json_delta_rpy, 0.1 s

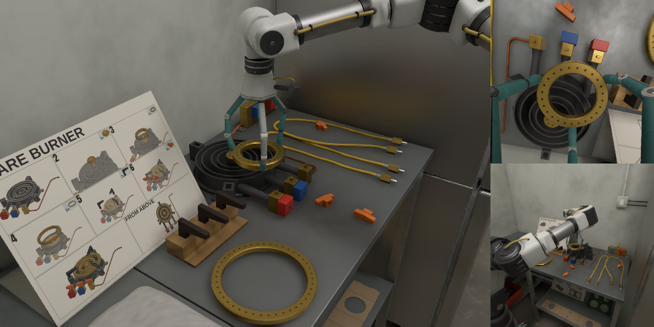R 684 -170 935, -2 0 -100, 30 95 0, 117, tips 0 -65 199, 56 33 199, -56 33 199. Base. Camera 175 614 1489, 48 -69 -53, -82 -57 0

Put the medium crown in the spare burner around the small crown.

{"arm": {"position": {"x": 20.2, "y": -6.5, "z": -6.2}, "grip": 0.58}}
